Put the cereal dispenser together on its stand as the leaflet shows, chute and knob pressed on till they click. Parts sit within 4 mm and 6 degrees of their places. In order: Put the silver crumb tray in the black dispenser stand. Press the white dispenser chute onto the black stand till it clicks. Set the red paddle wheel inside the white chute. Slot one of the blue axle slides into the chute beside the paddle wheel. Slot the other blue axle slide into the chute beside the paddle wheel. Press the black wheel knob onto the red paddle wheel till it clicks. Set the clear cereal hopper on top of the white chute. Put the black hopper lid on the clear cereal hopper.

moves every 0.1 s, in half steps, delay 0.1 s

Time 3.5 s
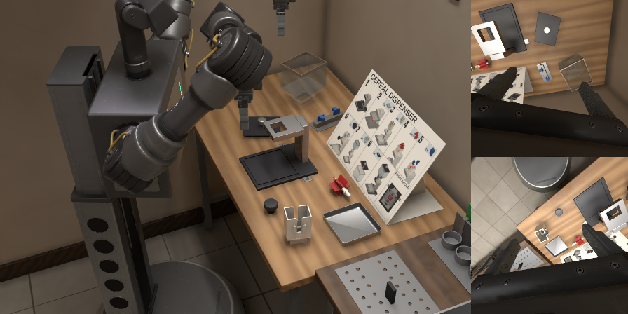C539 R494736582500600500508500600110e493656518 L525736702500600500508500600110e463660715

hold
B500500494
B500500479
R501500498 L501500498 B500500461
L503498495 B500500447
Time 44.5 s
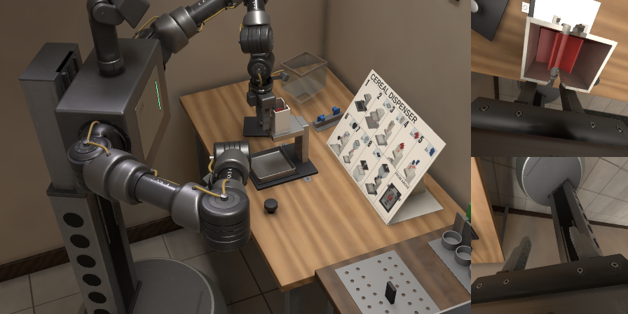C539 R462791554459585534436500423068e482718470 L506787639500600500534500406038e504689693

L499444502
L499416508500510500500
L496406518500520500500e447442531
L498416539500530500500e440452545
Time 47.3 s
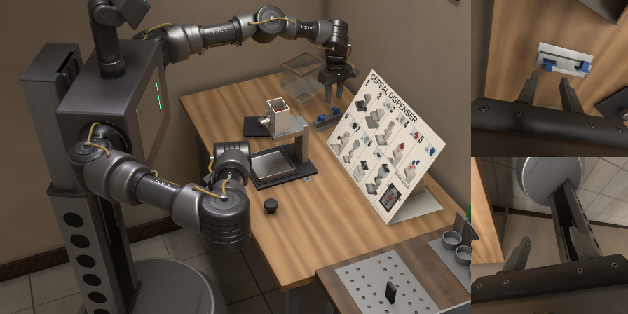C539 R462791554459585534436500423068e482718470 L572815709500600498413499451038e513728690

hold
hold
L506524496501500498500
L507546494
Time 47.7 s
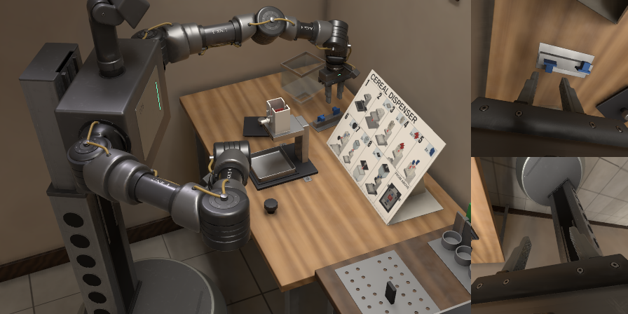C539 R462791554459585534436500423068e482718470 L572816709500600498413499451038e513729690

L504560495499502497500
L504552500
L502532501
L501512498500500500500
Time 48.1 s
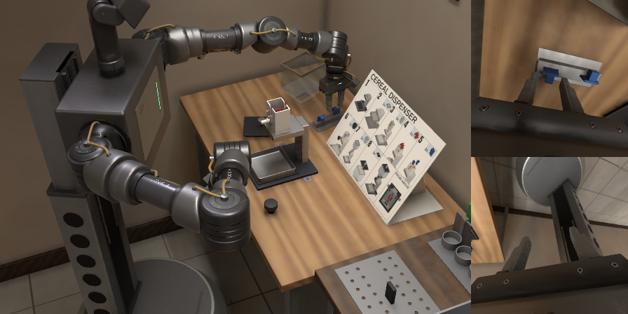C539 R462791554459585534436500423068e482718470 L573825708502600498412500452038e513737687

hold
L500498500500500500462
hold
hold
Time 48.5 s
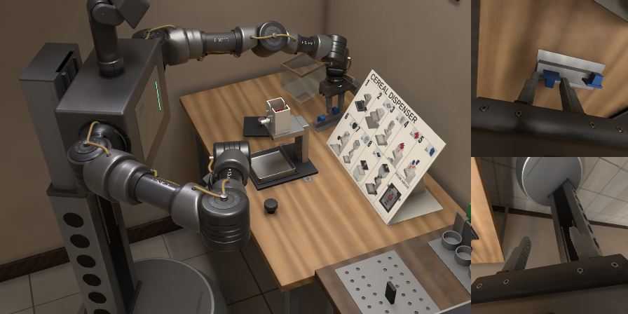C539 R462791554459585534436500423068e482718470 L573827708502600498412500452038e513739686

hold
hold
hold
hold
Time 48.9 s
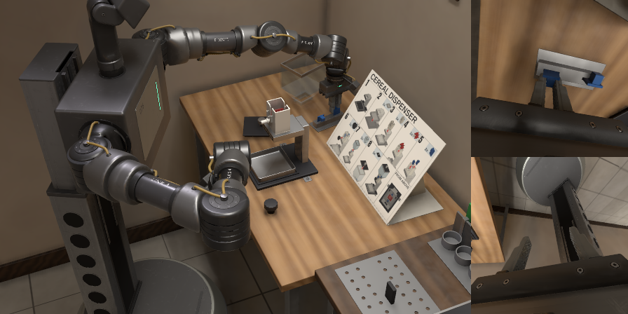C539 R462791554459585534436500423068e482718470 L573827708502600498412500452013e513739686

hold
L498474499
L498448499500498500500
L492428494500484500500
L482430487502470501500
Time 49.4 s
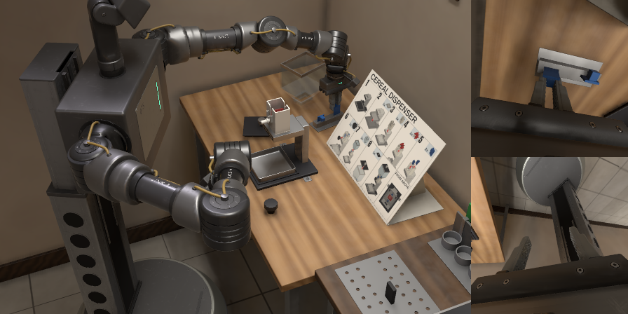C539 R462791554459585534436500423068e482718470 L573822708502600498412500452013e513734688

L463428475501462503500
L447430463499460502500
L436424452500460500500
L430422442500460500500e447436568
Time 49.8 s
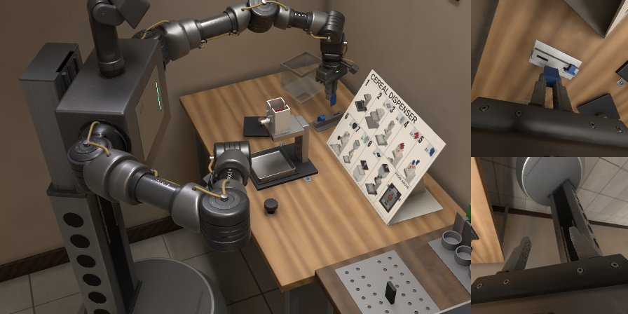C539 R462791554459585534436500423068e482718470 L567808704502600499426501433013e507720702

L428422435499460502500e455430546
L427424432498462504500e466432526
L434422433498464504500e472434514
L439422431498464504500e478428499
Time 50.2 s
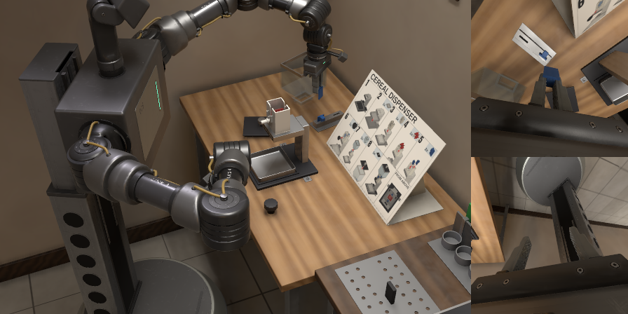C539 R462791554459585534436500423068e482718470 L553792691503600500447501415013e497707713

L443420428499462502500e483428490
L442418424501460503500e485424480
L442422424500462504500e487430475
L442426419498462504500e485426469
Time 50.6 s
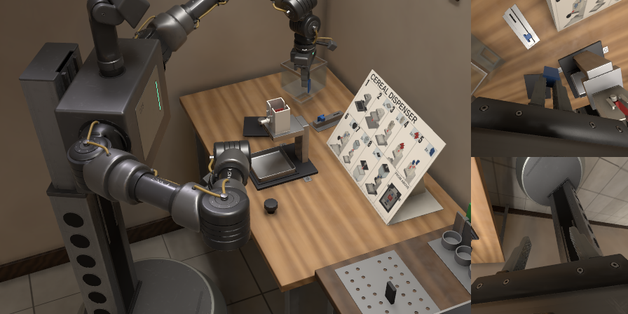C539 R462791554459585534436500423068e482718470 L542776677503600500470501405013e492693713

L437434417498460504500e488436468
L433442415498460504500e490438465
L428456412498460504500e491444461
L420470409498460504500e497452459
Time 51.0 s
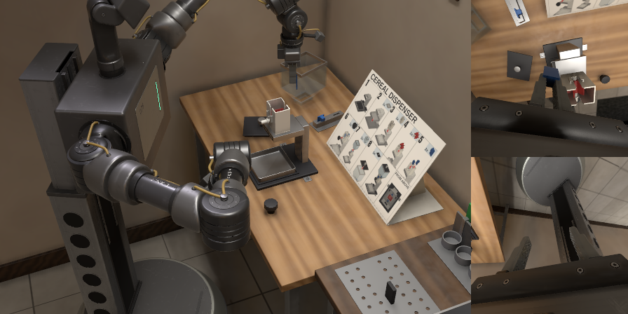C539 R462791554459585534436500423068e482718470 L530762661502600501497501400013e490680707

L417490412498460504500
L422504421498462504500
L439516440498468504500
L458520461498478504500
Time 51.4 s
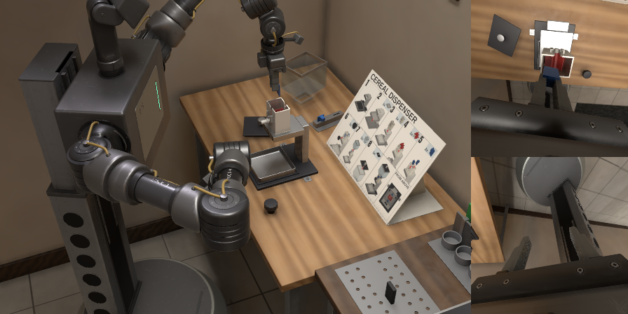C539 R462791554459585534436500423068e482718470 L514759644502600501524500403013e490673699

L479514479498488504500
L491506491
hold
hold
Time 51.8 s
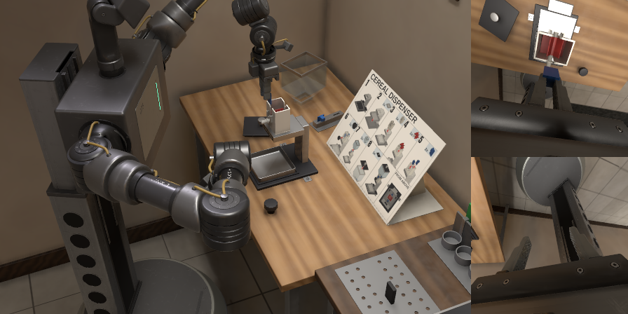C539 R462791554459585534436500423068e482718470 L509761639500600500533500406013e492673696

hold
L499512502
L498526504498498499500
L500536504
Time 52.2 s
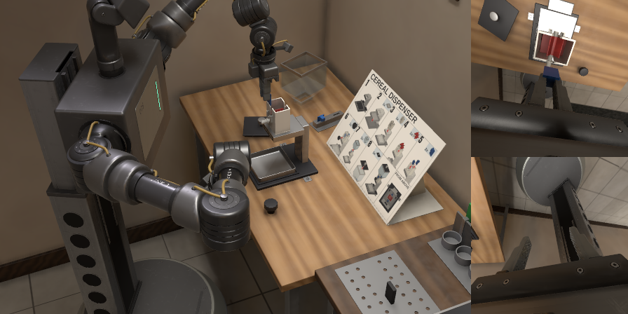C539 R462791554459585534436500423068e482718470 L508763639500600500533500406013e493673696

L503540503
L504542502e516520494
L502542501
L502540501
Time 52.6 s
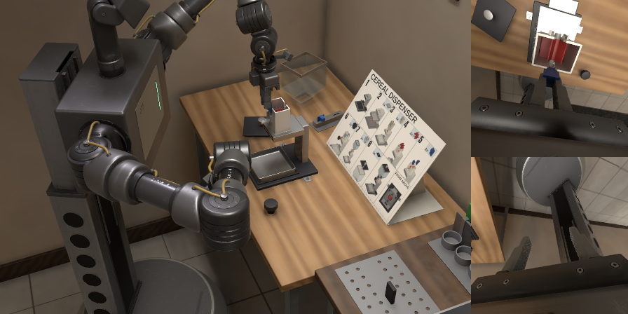C539 R462791554459585534436500423068e482718470 L509771640500600499534499406013e496678696

L500534500
L500522500
hold
hold
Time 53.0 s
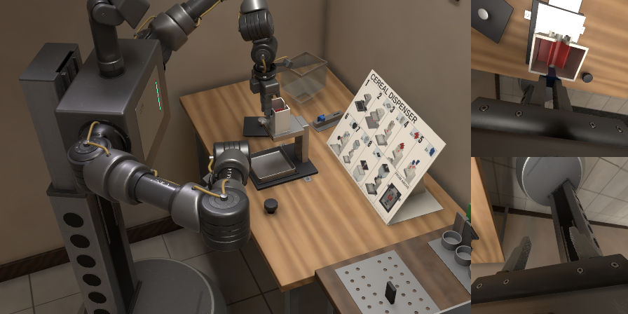C539 R462791554459585534436500423068e482718470 L509776640500600499534499406013e499682695

hold
L500504500499500502523
hold
hold
hold
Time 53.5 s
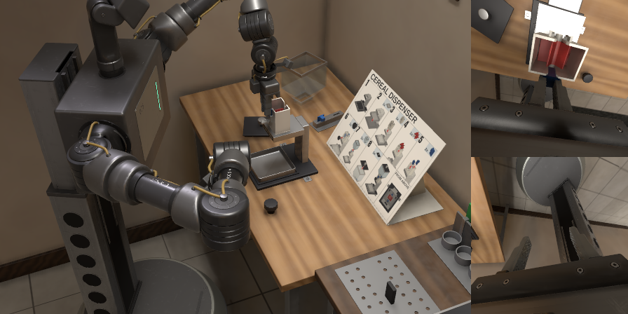C539 R462791554459585534436500423068e482718470 L509776640500600500534500406013e499682695

hold
hold
hold
hold
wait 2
